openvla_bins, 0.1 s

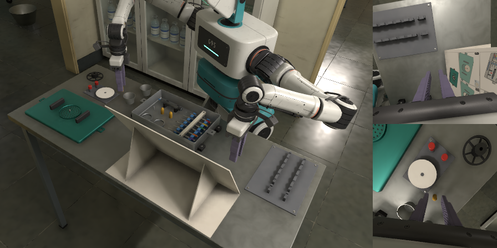R -291 -172 1438, -5 75 66, 6 -66 75, 38. L 160 100 1039, -5 75 66, -55 53 -64, 23. Base. Camera 1714, 5 -75 -66

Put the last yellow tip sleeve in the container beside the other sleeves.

128 129 129 128 128 128 0 128 128 128 128 128 128 45 128 128 128
